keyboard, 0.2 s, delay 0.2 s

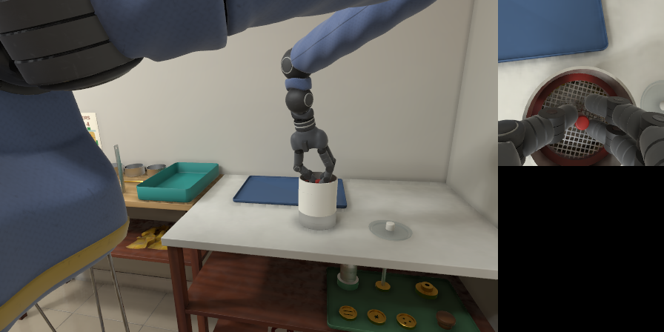R 206 311 894, 26 95 18, 89 -16 -44, 7, tips 0 -15 176, 15 13 177, -15 16 179. Base. Camera 461, -1 28 96, 100 4 0

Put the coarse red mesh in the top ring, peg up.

> z3 thumb 0 -3 1 index 0 2 0 middle 0 4 1
